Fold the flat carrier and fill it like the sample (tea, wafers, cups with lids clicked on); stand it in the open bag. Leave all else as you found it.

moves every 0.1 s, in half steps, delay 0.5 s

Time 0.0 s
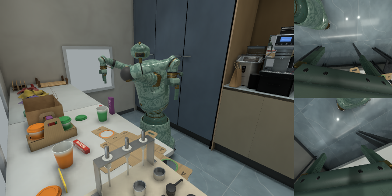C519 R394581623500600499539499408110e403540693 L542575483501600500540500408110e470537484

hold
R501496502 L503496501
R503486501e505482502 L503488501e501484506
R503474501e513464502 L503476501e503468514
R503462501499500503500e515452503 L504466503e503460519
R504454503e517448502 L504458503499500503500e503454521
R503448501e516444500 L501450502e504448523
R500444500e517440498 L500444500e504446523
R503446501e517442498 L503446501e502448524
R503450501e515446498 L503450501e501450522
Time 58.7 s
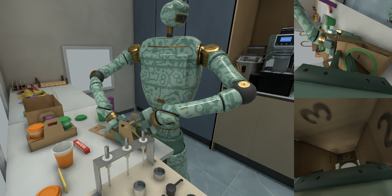C519 R480607413568560458552500585096e417545497 L486592410427554542547584474020e594539389

hold
L502502499493500488500
L504504498487500477500e464438476
L506504499484500470500
L506506499481500465500
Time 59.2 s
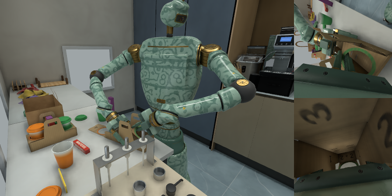C519 R480607413568560458552500585096e418545496 L486594410429558540551581471010e592537388

L506508499479502461507
L504510500477502462500
L503512501475500463500
L500514500475500463507
L500518500475500463500
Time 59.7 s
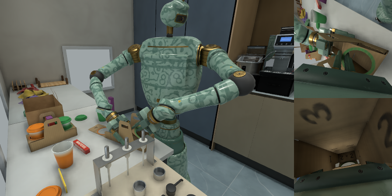C519 R480607413568560458552500585096e417545496 L487595409437570535561572466011e586527384

L500520500474500466500
L498522501479500470500
L499526503485500476500
L499522503
L499516503
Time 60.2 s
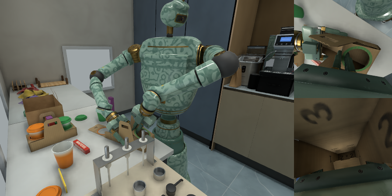C519 R480607413569560458551501586096e418545496 L487597409464591519580540455012e567510385

L499512503
hold
hold
hold
hold
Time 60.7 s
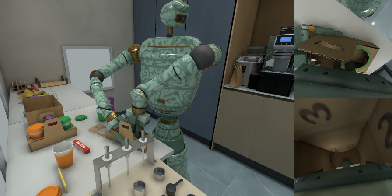C519 R480607413568560458552501586096e418545496 L487603409486599503586514451012e550506391

L501506502
L501508502e495502503
L501510502
L501512502
L500500500
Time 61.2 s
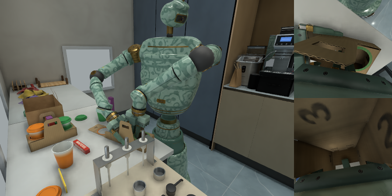C519 R481607413568560458552501586096e418545496 L487604409486599503586514451011e550507391

hold
hold
hold
hold
hold
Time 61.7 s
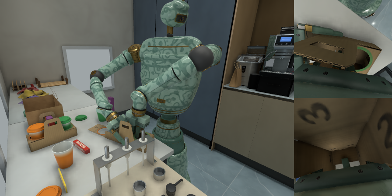C519 R481607413568560458552501586096e418545496 L487604409486599504586514451011e550507391

L501502502499500498505
L501502502497500495500
L501504502495500491500
L501504502496502489500
L503504501495502487500
L503504501493500488500
L503504501493500488500
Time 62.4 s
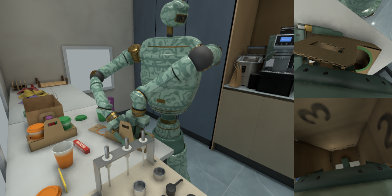C519 R481607413568560458552501586096e418545496 L487604409487599503586513451011e549507391

L503504501493500488500
L503504501493500488500
L501504502495500491500
hold
hold
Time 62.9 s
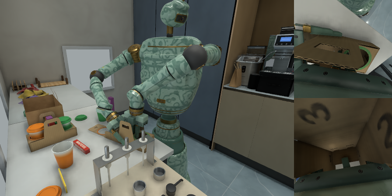C519 R481607413568560458552501586096e418545496 L487604409495600499587503451011e545506394

L501502502499500498515
L501500502e504508498
hold
L499496498500500500500
L501484497e511496491
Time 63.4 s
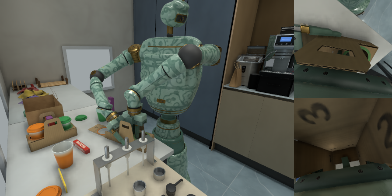C519 R481607413568560458552501586096e418545496 L487605409502600495587496451011e541506397

L503466496502500504500
L510448492506500506500
L519438489507502508500
L543448474512506514500
L563462461515514519518
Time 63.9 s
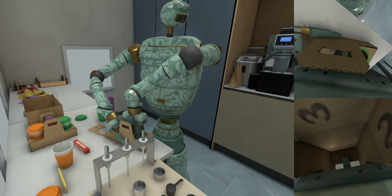C519 R481607413568560458552501586096e418545496 L488604409502600495587496451026e541507397

L558480461509544520500
L539494472498574522529
L524504482489590522500
L520506487485596522519
L518508488484596520500
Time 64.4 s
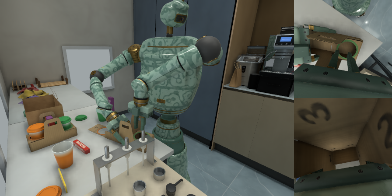C519 R481607413568560458552501586096e418545496 L495591405492600502585508448026e554499389

L518508488484596520517
L518506490486590519500
L516506491487582518507e539520501
L511504491490562515500
L506504494493540508500
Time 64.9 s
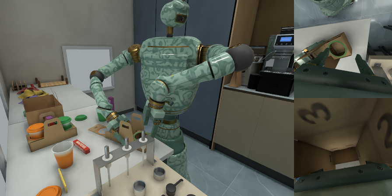C519 R481607413568560458552501586096e418545496 L504590399477597508526514404083e579506382

L504502498496520505500
hold
hold
hold
hold
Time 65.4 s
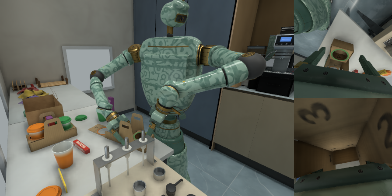C519 R481607413568560458552501586096e418545496 L509591397470594517455502411107e590512382

R500502504500500496514
R491494509503500501500 L497502499
R470482521509500511500 L485508506507500508500
R451472532516498525500 L473516517511500517500
R439468538523498538500 L463526525515498526500
R435470540529498544500 L455530527517498532500
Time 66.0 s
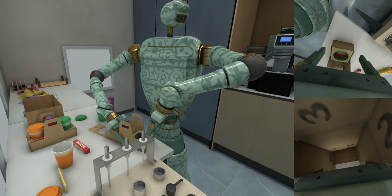C519 R481607413568560458552501586096e418545496 L509591397470594517450500413107e591513382

R438474537533500551500e487408468 L453530526519500531500
R444476531533500555500e501414452 L454526528516500530500
R447476529533498555500e512422443 L455524527515498528500
R449476528532498553500 L457524526514498525500
R458478523524500544500 L457524526514498525500
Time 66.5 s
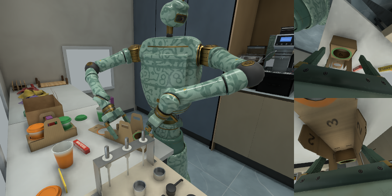C519 R469602420553578468551500586110e411532496 L503596400458587525451501413107e592520383

R472484515517500532500 L457522526513498523500
R486490508510500518500 L462518523511500519500
R495496503 L470514516509500516500
L484508509506498511500
hold
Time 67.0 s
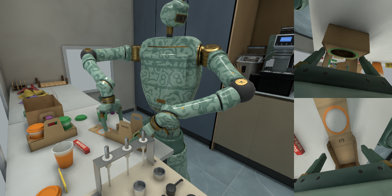C519 R455596428511599494551500586110e412511485 L490603407438570536451501413107e591536387

hold
hold
hold
L499500503
hold
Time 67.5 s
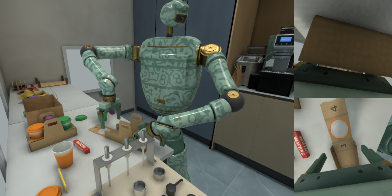C519 R453594430500600500552500586110e414506481 L483608411429558540451501413107e588549394

hold
L501498502
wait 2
L501502502
L501508502
L501512502
L501514502
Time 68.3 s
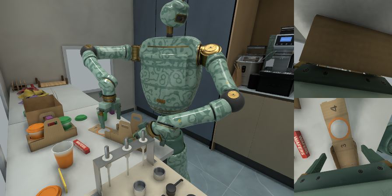C519 R453594430500600500552500586110e414506480 L483607412429558540451501413107e588549394

L501516502
hold
hold
hold
R500514500502498499500
R500530500 L501514502
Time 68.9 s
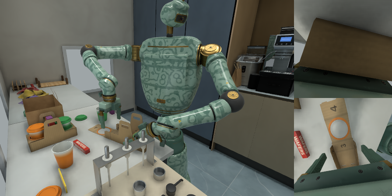C519 R453594430500600500552500586110e414506480 L483609412429558540451500413107e588550395

R500546500
R502552499500498500489 L501510502
R501538497
R501516497500498500460 L499508503
R504504495500500500465
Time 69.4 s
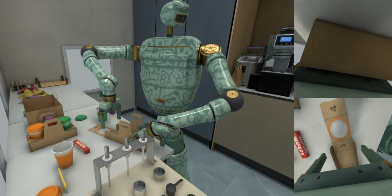C519 R453595430500600500551500586110e414507480 L483609412430560539451500413107e587549394

R506502494500500500465
R511500491
R517500489500500500495
R528500485
R535500481500500500512
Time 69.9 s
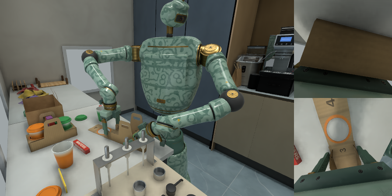C519 R453605430501600501550499587070e416513478 L483609412430560539452500413107e587549394

R536500478
R532500480500500500519
R529500482
R522500486
R514500492
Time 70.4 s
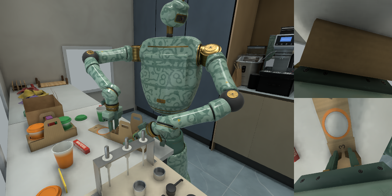C519 R457605428500600501550499587031e418514475 L483609412430560539452500412107e587549394

hold
hold
R498500501499500498490
R489500504500500500490
R480500509500500500490
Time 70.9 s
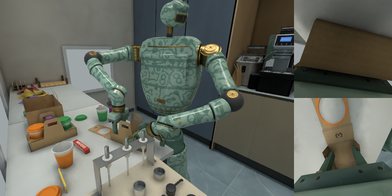C519 R465605423500600501550499587055e423515468 L483609412430559539452500412107e587549394

R474500515500500500490
R472500515500500500491
R476500511
R483500507
R486500508
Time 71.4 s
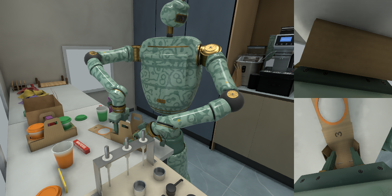C519 R465605423500600501550499587045e423515469 L483609412430559539452500412107e587549394

R484500509
R481500511
R475500514500500500528e490492515
R461500521502500504500
R446500530505500509540
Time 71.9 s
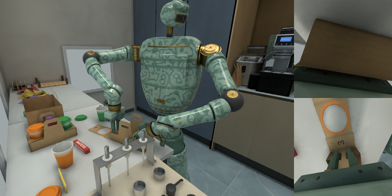C519 R459605426500600500550499587025e419514474 L483609412430559539452500412107e587549394

R435500536508500510535
R430502539509500511519 L501512502
R430506539505500509500
R437510535503500505500
R460520522
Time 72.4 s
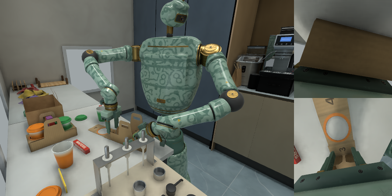C519 R452605430499600501550500587053e416513478 L483609412430559539452500412107e587549394

R483526507
R497524499
R502516499
R500508500 L502510504
hold
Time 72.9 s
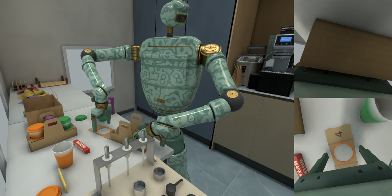C519 R435606440492600506550499587096e410512489 L483609412430560539452500412107e587549394

hold
R500506500
R502508499500500500500
hold
hold
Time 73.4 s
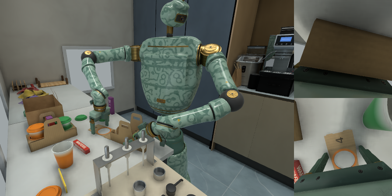C519 R433611441491599505550500587096e410514489 L483609412430560539452500412107e587549394

hold
R500506500502500499485
R502504499
hold
hold
R503504501502500499495
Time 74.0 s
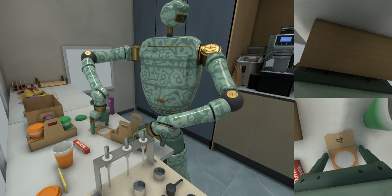C519 R433611441491599505550501587096e410514490 L483609412430559539452500412107e587549394

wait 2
R504488498503500501500
R505470497505500504500e501496497
R511446491508500510500
R520430487509500513500
R531424478510498518504
R540430473510498518500
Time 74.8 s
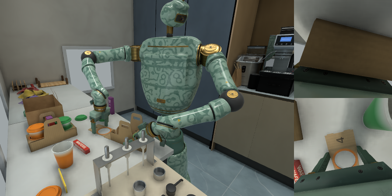C519 R433611441490599505550501587085e410514490 L483609412430560539452500412107e587549394

R549438468510498518500 L500512504
R554448466507498517500
R561460462504498511500
R568470458501498506500
R572488456495498496500
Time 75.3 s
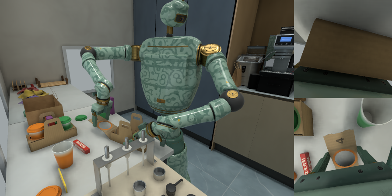C519 R436597439480597512550500586085e413507483 L483609411429559539452500412107e588549394

R578508455490498485500
R562520463489498481500
R543526474489500481515
R518524488
hold
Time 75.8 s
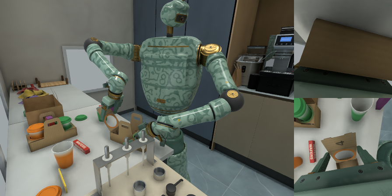C519 R451584431467592520551499586085e427496465 L483609411429560538452500412107e587549394

L502510504
L502508504
hold
hold
L502510504
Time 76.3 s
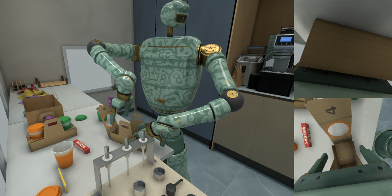C519 R465586423478597513550500587100e431500460 L483609411430560539452500412107e587549394

hold
hold
hold
hold
R499502498
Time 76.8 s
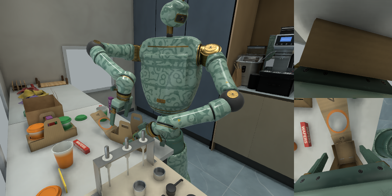C519 R465586423479597512550500587100e431501461 L483609411429559539452500412107e588549394

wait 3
R489492504498500496500
R473484513495500491497
R451474527492504486500
R433468540490512482484
R422472545490542485500
R420482546491574489480
